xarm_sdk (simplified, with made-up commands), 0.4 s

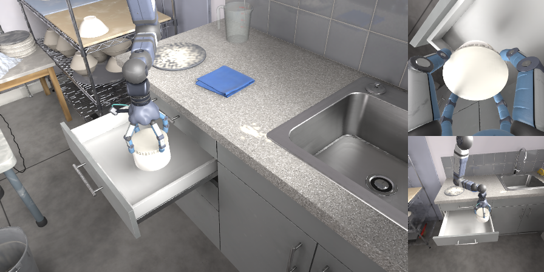R -46 -118 841, 0 0 -100, 92 40 0, 119, tips 0 -69 147, 67 0 147, 1 66 146, -66 -1 147. Base. Camera -130 -999 1555, 23 74 -64, 94 -34 -5
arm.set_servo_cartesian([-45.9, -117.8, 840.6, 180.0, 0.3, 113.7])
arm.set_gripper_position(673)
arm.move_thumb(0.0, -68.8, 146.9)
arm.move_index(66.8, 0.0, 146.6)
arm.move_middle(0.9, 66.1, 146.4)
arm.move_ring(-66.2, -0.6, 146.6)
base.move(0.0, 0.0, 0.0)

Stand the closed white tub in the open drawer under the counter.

arm.set_servo_cartesian([-59.0, -82.6, 769.0, 180.0, 0.1, 99.4])
arm.set_gripper_position(589)
arm.move_thumb(0.0, -36.4, 144.9)
arm.move_index(15.8, -0.7, 137.6)
arm.move_middle(0.7, 15.2, 137.4)
arm.move_ring(-16.4, -0.3, 137.9)
base.move(0.0, -0.2, 0.0)
